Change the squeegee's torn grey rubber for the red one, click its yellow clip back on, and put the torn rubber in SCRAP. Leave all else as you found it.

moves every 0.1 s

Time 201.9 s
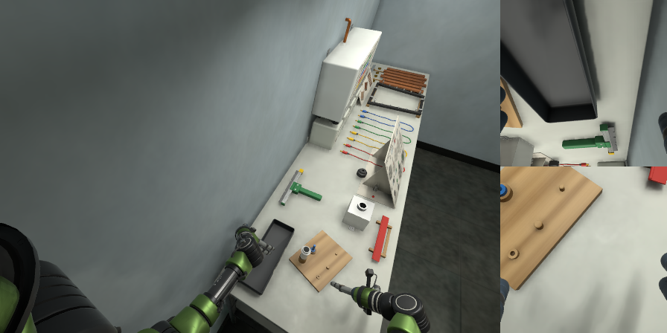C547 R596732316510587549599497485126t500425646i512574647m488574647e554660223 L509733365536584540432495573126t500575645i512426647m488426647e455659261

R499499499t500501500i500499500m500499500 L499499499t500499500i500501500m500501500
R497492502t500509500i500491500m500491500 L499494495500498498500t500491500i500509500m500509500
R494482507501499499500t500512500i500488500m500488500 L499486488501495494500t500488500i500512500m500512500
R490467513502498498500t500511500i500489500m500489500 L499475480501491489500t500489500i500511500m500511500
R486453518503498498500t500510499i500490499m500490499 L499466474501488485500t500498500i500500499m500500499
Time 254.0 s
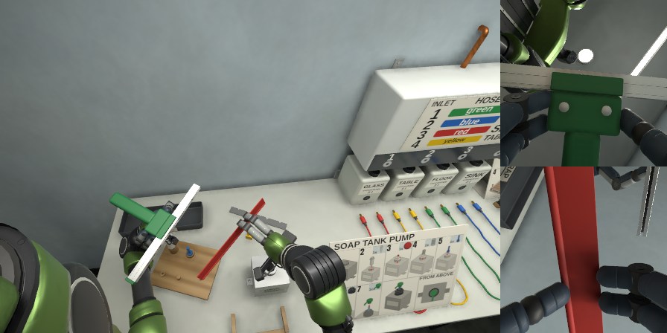C547 R498638330430516570472404494020t500481630i512518631m488518631e560660223 L446629323544420459546481587053t500536645i512466646m488466646e451660255

R512477522490517518500
R512477522490517519500 L501499497
R512479522490517519500 L501499497502499500500
R512480521490517519500 L501499497502499501500
R511482521489517519500 L501499497
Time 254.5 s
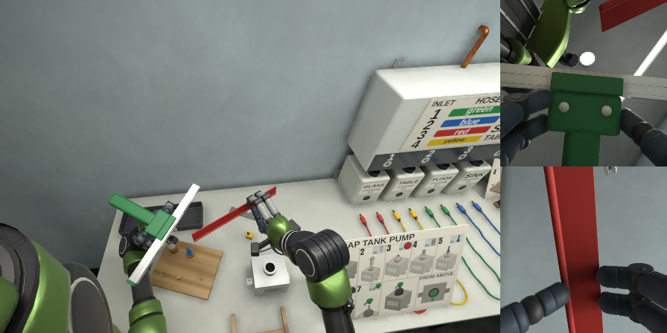C547 R503630339445510583497401511020t500481630i512518631m488518631e557660231 L446629322545421457545478587053t500536645i512466646m488466646e451660255

R511483520489517519500 L501499497502499501500
R511483520489517519500 L501499497502499501500
R511484519489517518500
R510484518489516518500 L501499497502499501500
R509486517488516518500 L501499497503499501500
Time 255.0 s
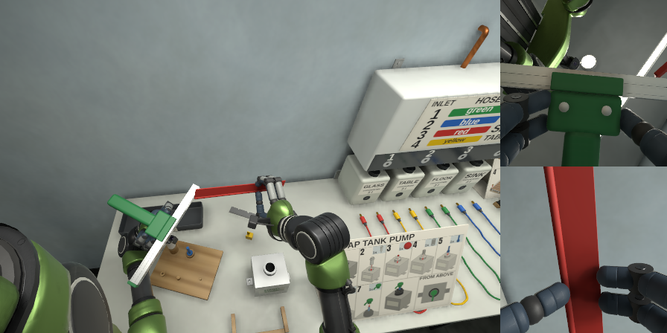C547 R507624348462512592526406523020t500481630i512518631m488518631e554659240 L446629321546423456544477587053t500536645i512466646m488466646e451660255

R508488516488516519500 L501499497
R507489516488516519500 L501499497
R506489516488516519500 L501499497502499500500
R506489515487516518500 L501499497
R505490514487515518500 L501499497502499501500
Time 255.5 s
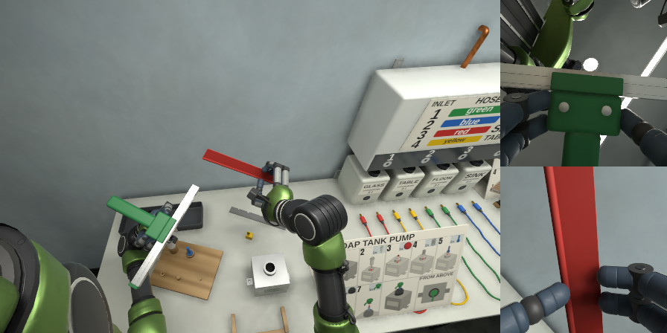C547 R510620354478520596553420529020t500481630i512518631m488518631e551657250 L446629321547424455543475587053t500536645i512466646m488466646e450660255

R503491513487515518500 L501499497502499501500
R501493512487515519500 L501499497502499501500
R499494511486515519500 L501499497502499501500
R498494510486515519500 L501499497502500501500
R498494510486514518500 L501499497502500501500
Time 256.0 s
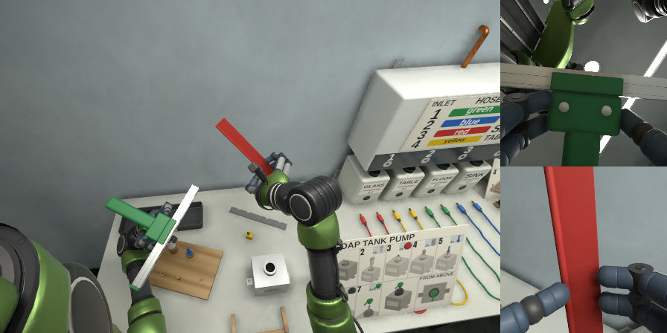C547 R511617360491534594577442528020t500481630i512518631m488518631e547654259 L446629320548426453542473587053t500536645i512466646m488466646e450660255

R496494509486514518500 L502499497502499501500
R494495508486514518500 L502499497502499501500
R491495507486514519500 L502499497502499501500
R489495506485514519500 L501499497503499501500
R488495505485513519500 L501499497
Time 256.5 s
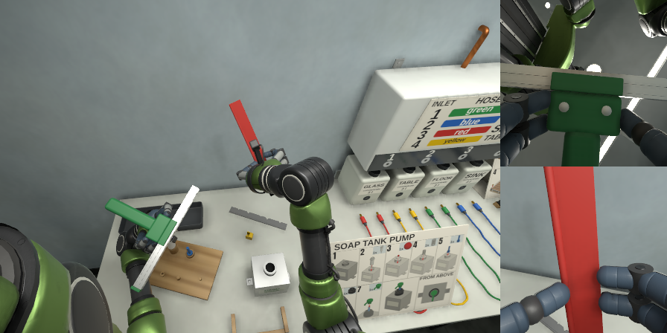C547 R508616363498550587593468521020t500481630i512518631m488518631e544650267 L447630319550428452542471586053t500536645i512466646m488466646e450660255

R487495505485513518500 L501499497
R484495504485513518500 L501499497502499501500
R481495503484512518500
R479494502484512519500 L502498497502499501500
R478494502484512519500 L502498497502499501500
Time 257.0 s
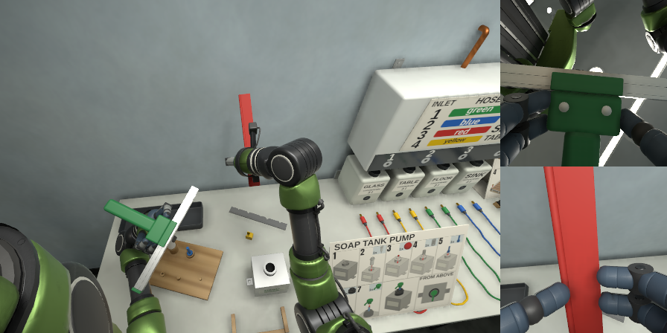C547 R502615365497567574600495508020t500481630i512518631m488518631e540645275 L447630319551429451541470586053t500536645i512466646m488466646e450660255

R477494502484512518500 L502499497502499501500
R475493501483512518500 L501499497502499501500
R472492500483511518500 L501499497502499500500
R470491500483511518500 L501499497502499500500
R468490499483511518500 L502499497502499501500
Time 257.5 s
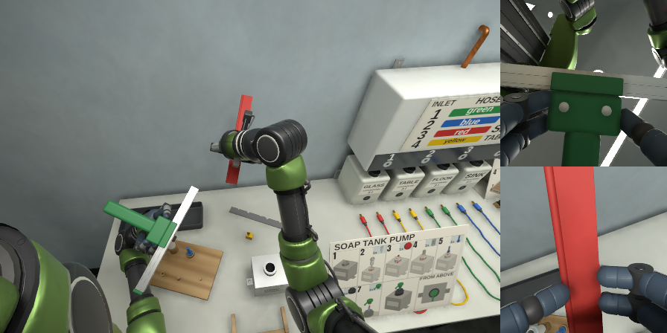C547 R491613366490581558598519490020t500481630i512518631m488518631e535639282 L447630318552431450540468586053t500536645i512466646m488466646e450660255

R468491498483510518500 L502499497502499501500
R471494492486508515500 L502499497502499501500
R475498487490506511500 L501499497503499501500
R482502482494504507500 L501499497
R487504481 L501498497
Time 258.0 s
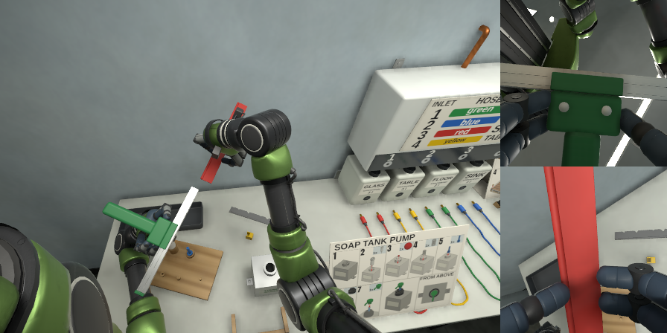C547 R480611363480587545591534475020t500481630i512518631m488518631e531635284 L447630318553433448539466585053t500536645i512466646m488466646e450660255

R493504485
hold
hold
hold
hold
R500499497500500499500
